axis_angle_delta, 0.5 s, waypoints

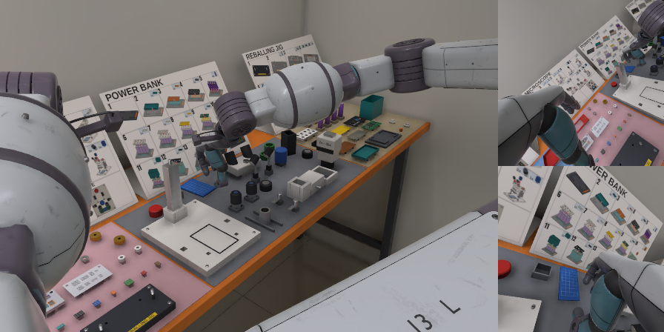R 874 -33 36, 0 -2 -100, 94 -34 0, 33, tips 23 21 138, 23 95 140, 9 54 93. L 725 419 224, 0 0 -100, -94 34 0, 119, tips 22 14 152, 30 -130 154, 6 -130 154. Base. Camera 129 645 608, 59 -66 -47, -75 -66 -2

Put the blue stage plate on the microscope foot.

right position: 0.6 0.4 0.3; rotation: 0.03 0.00 1.00 35.5; gripper: 3.3; thumb: -0.1 0.0 0.0; index: 0.0 0.0 0.0; middle: 0.0 0.0 0.0
left position: 0.0 -0.1 0.0
base: 0.0 0.0 0.0
